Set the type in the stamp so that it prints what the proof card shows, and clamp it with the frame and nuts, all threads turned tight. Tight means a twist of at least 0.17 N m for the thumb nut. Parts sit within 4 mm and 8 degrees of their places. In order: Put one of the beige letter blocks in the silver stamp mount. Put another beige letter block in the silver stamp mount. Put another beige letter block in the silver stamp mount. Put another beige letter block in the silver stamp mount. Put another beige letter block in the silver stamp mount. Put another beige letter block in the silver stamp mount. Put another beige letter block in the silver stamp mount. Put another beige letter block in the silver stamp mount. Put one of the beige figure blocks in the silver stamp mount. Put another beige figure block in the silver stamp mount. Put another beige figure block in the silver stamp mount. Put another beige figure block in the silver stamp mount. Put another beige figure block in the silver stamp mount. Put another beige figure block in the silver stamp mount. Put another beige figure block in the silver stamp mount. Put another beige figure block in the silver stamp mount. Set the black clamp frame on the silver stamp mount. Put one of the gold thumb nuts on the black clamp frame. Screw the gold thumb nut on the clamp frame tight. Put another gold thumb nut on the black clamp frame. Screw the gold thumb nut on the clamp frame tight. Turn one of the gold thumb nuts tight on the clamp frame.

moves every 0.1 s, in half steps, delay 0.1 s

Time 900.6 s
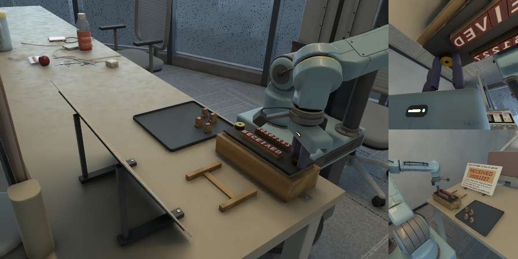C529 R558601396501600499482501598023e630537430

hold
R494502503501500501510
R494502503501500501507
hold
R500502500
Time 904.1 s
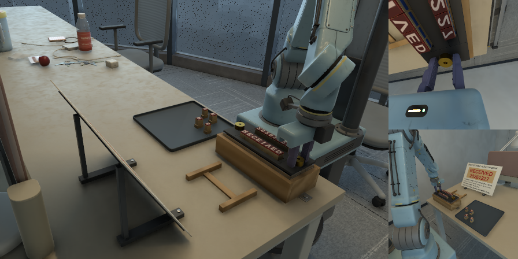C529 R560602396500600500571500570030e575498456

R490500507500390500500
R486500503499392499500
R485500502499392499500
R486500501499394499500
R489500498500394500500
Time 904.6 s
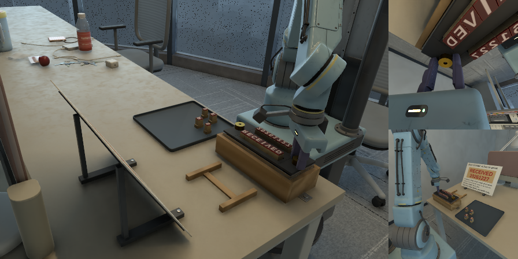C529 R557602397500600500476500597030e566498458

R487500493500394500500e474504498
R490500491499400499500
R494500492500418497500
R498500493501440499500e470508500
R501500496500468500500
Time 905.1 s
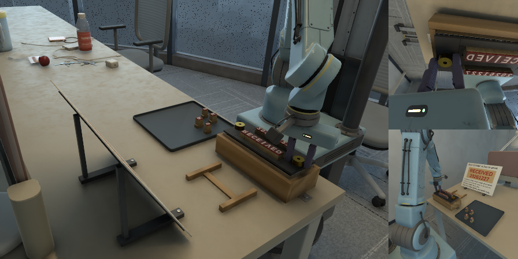C529 R555602395500600500411500546030e559499458

hold
R500500500
hold
R500500500500500500484
hold
hold
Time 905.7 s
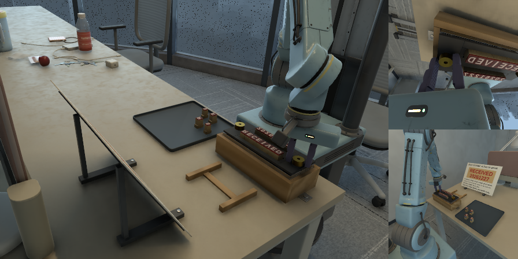C529 R555602395500600500410500544024e558499458

hold
hold
hold
R499500501500506500500
R501500501500526500500
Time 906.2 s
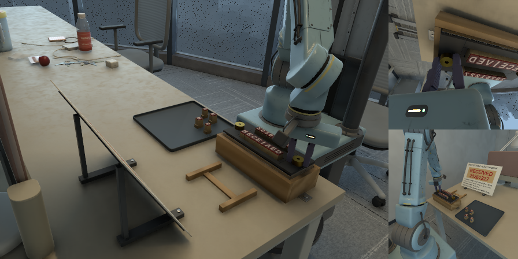C529 R555602395500600500411500546023e558499458

R503500503500552500500
R506500505501578501500
R507500507501598501500
R509500505501608501500
R510500504501608501500
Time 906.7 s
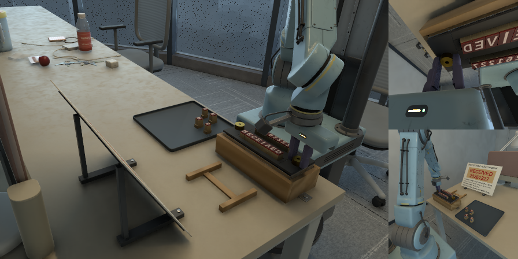C529 R557602396500600500467501594022e564498458

R510502501501608501500
R510502498501608501500
R508502497501610501500
R508502494501608501500
R507502493503608500500
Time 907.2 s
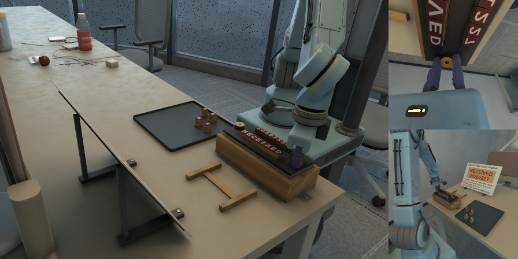C529 R560602395500600499564501577022e572498456

R505502491503610500500e536506484
R502502491501608501500
R501502490501608501500
R498502490503608500500
R498502490503610500500
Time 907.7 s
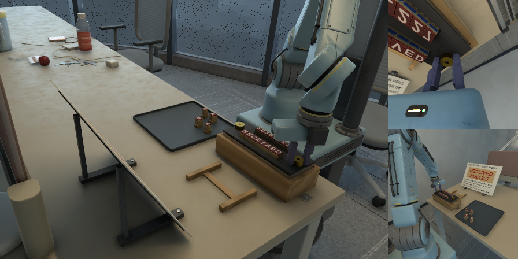C529 R561602393500600499599500484022e580499453

R494502492501608501500
R493502493501610501500
R491502495501610501500e536514481
R490502496501610501500e540516480
R489502498501608501500
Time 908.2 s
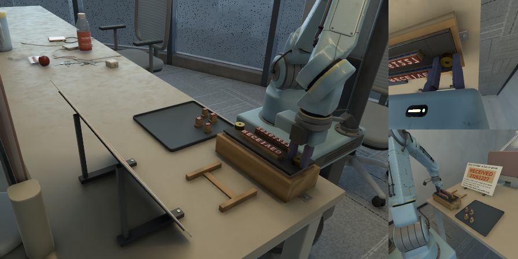C529 R559602391500600499528499404022e589502449

R489502500501608501500
R487502502501610501500
R487502505501610501500
R489502506501610501500
R490502507501610501500e546526480
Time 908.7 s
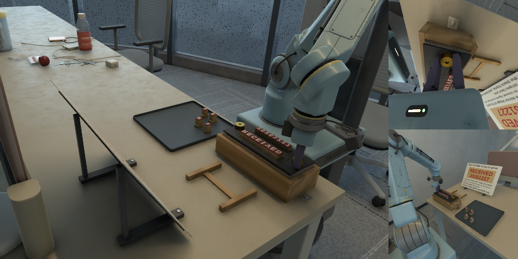C529 R557602391500600500440500420022e599507445

R492502509501610501500e550530478
R495502512501612501500
R496504513500612500500
R500504511500610500500
R500504511501612501500
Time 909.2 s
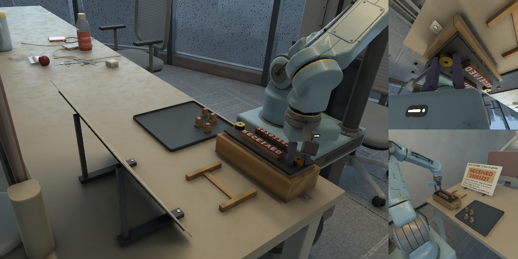C529 R555602394501600500401501510023e612515439

R502502510501606501500
R503502508501586501500
R502502504500560503500
R500502503499532501500
R500502503500510500500
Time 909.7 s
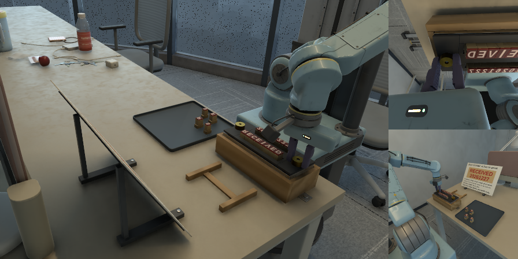C529 R556602395500600499429501570023e621523436

hold
hold
R497502503501510501500
R499502504501522501500
R499502504501526501500
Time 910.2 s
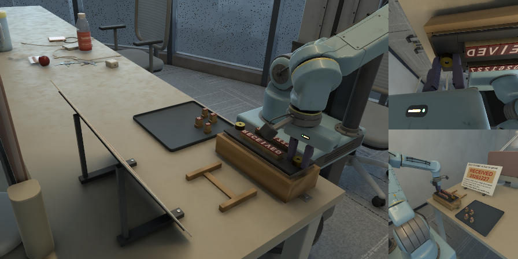C529 R557602395500600499436501577022e622525435

R499502504500524500500
R499502504500518500500
R497502503
hold
hold
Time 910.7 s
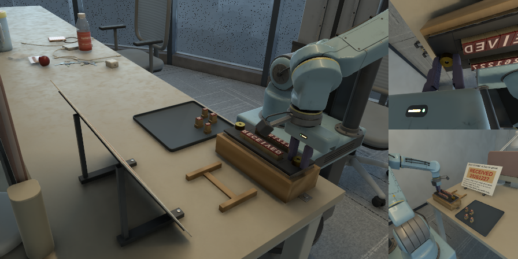C529 R557602395500600499445501583022e624527434

R496502502501502501510
R496502502501502501507
hold
hold
hold
R499500504
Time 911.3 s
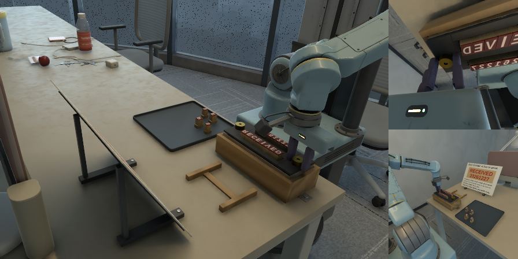C529 R556602396500600499445500584030e624527434

R497492506
R497478503
R493466507501490499500
R483464522501472499500
R464472543500450500500
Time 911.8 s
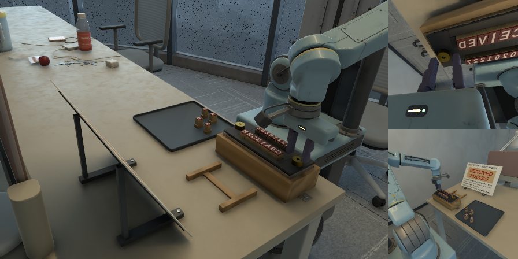C529 R554596398500600500438500578030e621521438

R447488560500428500500
R438498571500414500500
R435500574500408500500
R438500573501410499500
R437500572501412499500
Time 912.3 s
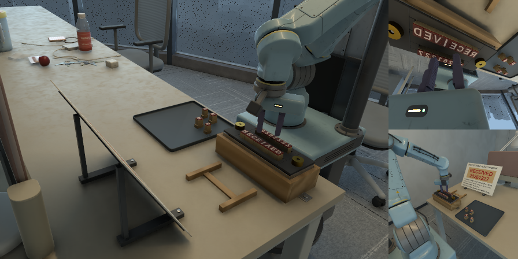C529 R538595417500600500401500511030e599503450

R445500563499420499500
R458500549500434500500
R476508529500458500500
R485516516501482499500
R492518509
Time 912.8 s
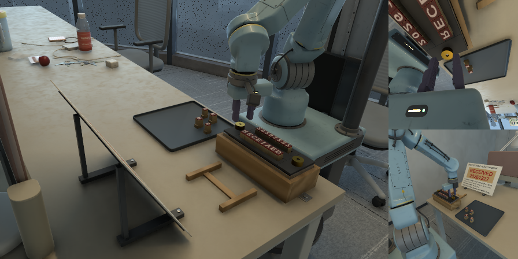C529 R527596429500600499408500461030e585496458

hold
hold
hold
R500500500
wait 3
R501510501
R503520500
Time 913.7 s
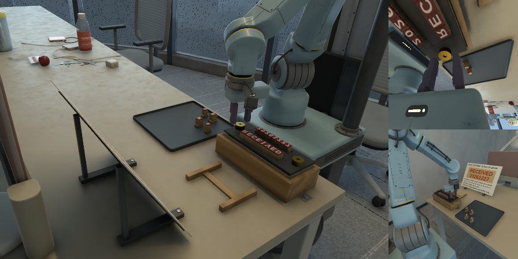C529 R527598429500600500408500462030e584497457

R503522500
R504514501
R503508503
hold
hold
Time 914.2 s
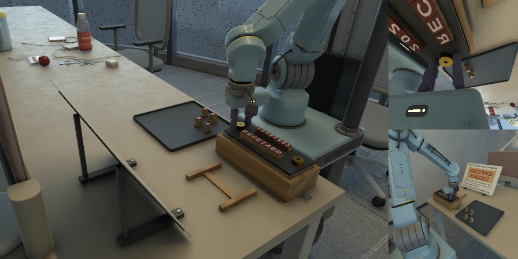C529 R528602429500600500408500462030e584498455

hold
R501500499500500500484
hold
R500500500
hold
hold
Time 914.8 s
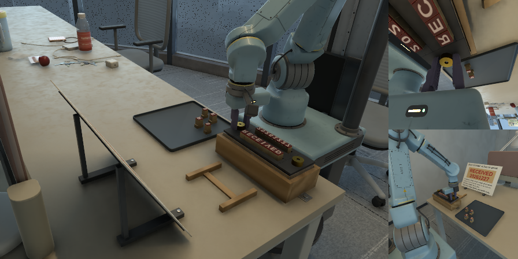C529 R528602429500600500408500462024e584498455

hold
R499500501500512500500
R499500504500532500500
R500500506501560501500
R500500508501586501500
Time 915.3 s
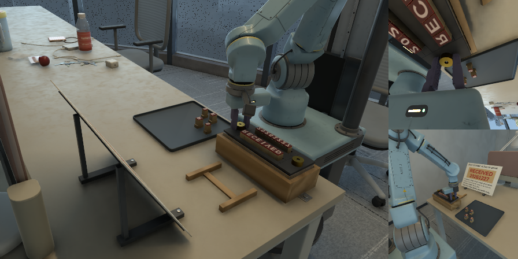C529 R528602430500600500403500477024e587500452

R502500510500600500500
R503500511499606501500
R503500508501602501500
R505502507501604501500
R506502505501594501500
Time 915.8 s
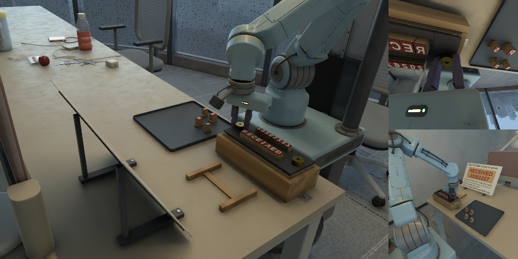C529 R529602432500600500424500564023e598509441

R507502504500574500500
R504502501500546500500
R501502501501520501500
hold
hold
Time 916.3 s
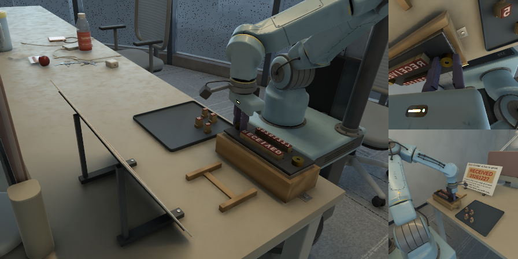C529 R530602433500600500462500592023e603516435

R501502501500510500500
R501502501500522500500
R501502501501528501500
R501502501501524501500
R501502501500516500500
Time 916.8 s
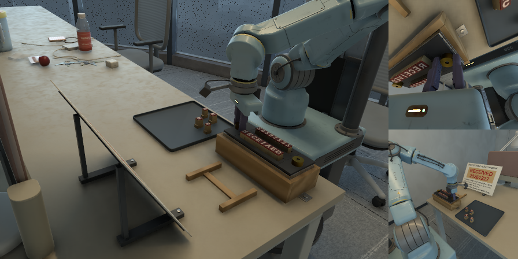C529 R530602433500600500477500597023e605519433

hold
hold
R500502500501502501510
R500502500501502501508
hold
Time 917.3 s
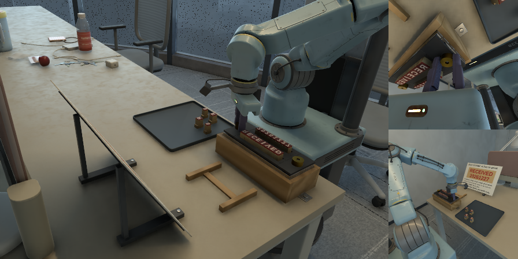C529 R530602433500600500481500598026e605519432

R500500500
hold
R500500503
R500498506
R499482504
R499464501
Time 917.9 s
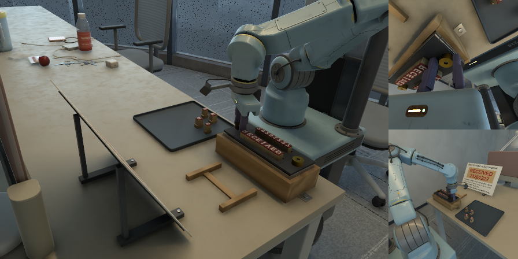C529 R530601434500600500482500598030e605519433

R500440497
R500420497
R500412497
R500416497
R500438497
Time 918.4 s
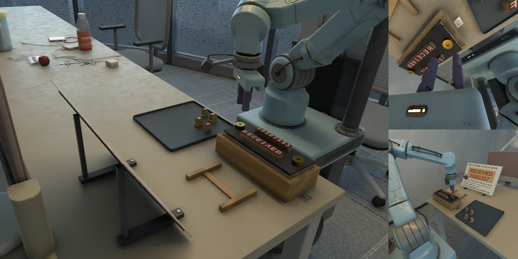C529 R530582433499600500482500598030e609510443

R500460497
R500480497
hold
hold
hold
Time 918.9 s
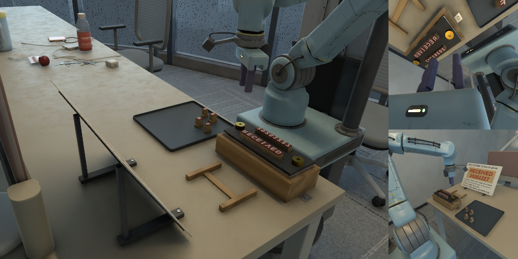C529 R530574433500600500482500598030e609509446

hold
hold
hold
hold
hold
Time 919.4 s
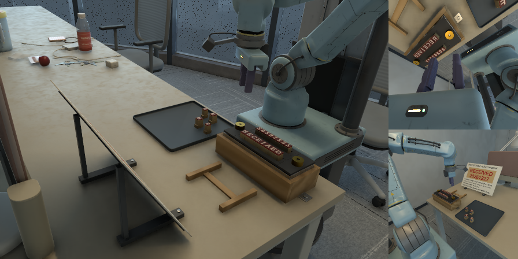C529 R530574433500600500482500598030e609509446

hold
hold
hold
hold
hold
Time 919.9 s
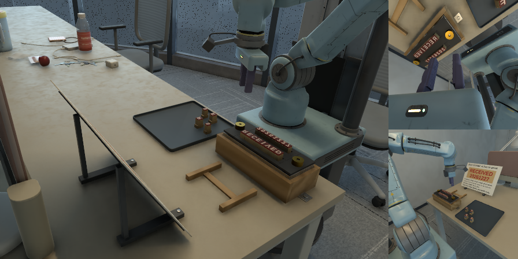C529 R530574433500600500482500598030e609509446

done
